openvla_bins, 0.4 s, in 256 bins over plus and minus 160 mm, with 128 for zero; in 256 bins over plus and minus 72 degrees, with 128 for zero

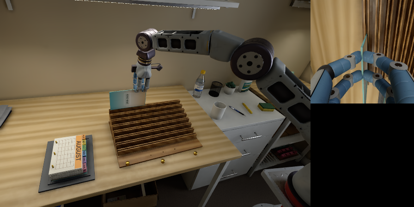R -77 -72 864, -20 71 68, 32 70 -64, 0, tips 19 -5 146, 18 7 145, -18 7 146, -18 -6 145. Base. Camera 1458, 10 -81 -58

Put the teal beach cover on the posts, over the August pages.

122 117 104 119 129 136 0 128 128 128 128 128 128 128 128 128 128 128 128 128 128 128
